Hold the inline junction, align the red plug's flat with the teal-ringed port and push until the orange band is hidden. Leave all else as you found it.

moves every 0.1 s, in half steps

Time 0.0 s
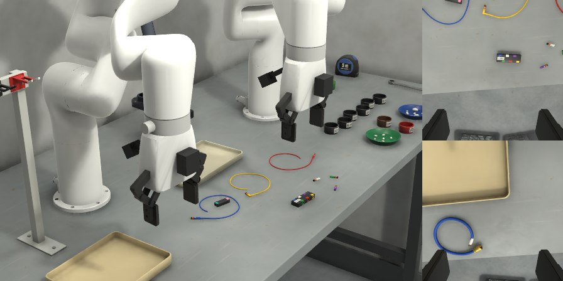C524 R479653519500600500567500574089e456557617 L543642578500600500567500574089e540556682

hold
R501500504500494500500 L501502504500496500500
R502502509499484499495 L502504509500492500497
R506504519499464499500 L505504514500488500500
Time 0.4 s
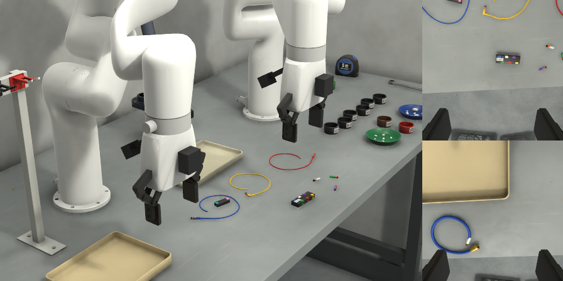C524 R479653520501600500562500579089e455557618 L543643579500600500565500576086e539556683

R510506529499444496491 L505506517500486500495
R515506540497424494500 L506508524500478500500
R515510546497412494489 L508514536500470500493
R519508550499402493500e456494524 L512516543500464500500
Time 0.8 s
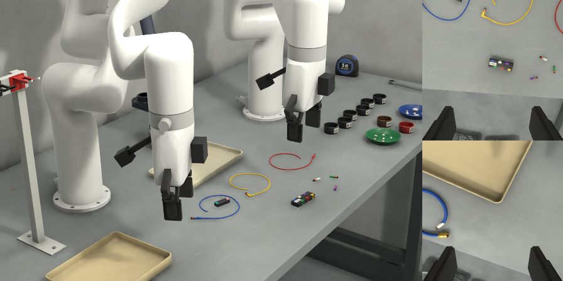C524 R482655528504600499512500599075e448556622 L545645585500600500551500586076e539554686

R519510553500400492494 L512518546500460500492
R519508553500400492500 L513520550500456500500
R517510555503400492494 L515520554500454500491
R516510553505400493500 L516522559500452500500
